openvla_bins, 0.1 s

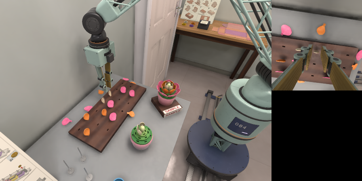R -160 -26 823, 0 74 67, 47 -59 65, 28. Camera 636, 3 -73 -68

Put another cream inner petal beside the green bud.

128 131 130 128 128 128 40
